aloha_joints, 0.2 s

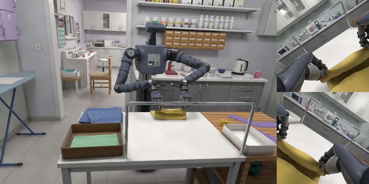R joints 21 24 -45 114 -10 -75 61, 542 -96 96, 31 9 -95, 94 -14 30, 0, tips 15 39 125, 21 52 126, 4 53 125, -13 47 121, -28 49 109. L joints 72 40 -104 107 9 -49 94, 574 82 98, 27 -18 -95, -93 21 -30, 0, tips 16 -42 125, 23 -53 127, 4 -53 126, -13 -47 122, -28 -49 109. Torso joints 743. Base. Camera 1665 -623 614, -91 28 -31, 28 96 4
[1.261, 0.702, -1.810, 1.864, 0.151, -0.849, 1.637, 0.00, 0.016, -0.042, 0.125, 0.023, -0.053, 0.127, 0.004, -0.053, 0.126, -0.013, -0.047, 0.122, -0.028, -0.049, 0.109, 0.362, 0.413, -0.782, 1.984, -0.174, -1.304, 1.062, 0.00, 0.015, 0.039, 0.125, 0.021, 0.052, 0.126, 0.004, 0.053, 0.125, -0.013, 0.047, 0.121, -0.028, 0.049, 0.109, 0.743, 0.000, 0.000, 0.000]

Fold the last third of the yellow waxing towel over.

[1.249, 0.726, -1.820, 1.914, 0.118, -0.875, 1.660, 0.00, 0.020, -0.074, 0.108, 0.019, -0.032, 0.117, 0.005, -0.042, 0.121, -0.013, -0.048, 0.122, -0.028, -0.050, 0.109, 0.328, 0.419, -0.796, 2.028, -0.212, -1.322, 1.077, 0.00, 0.019, 0.071, 0.109, 0.019, 0.033, 0.118, 0.005, 0.045, 0.121, -0.013, 0.048, 0.121, -0.028, 0.049, 0.109, 0.743, 0.000, 0.000, 0.000]
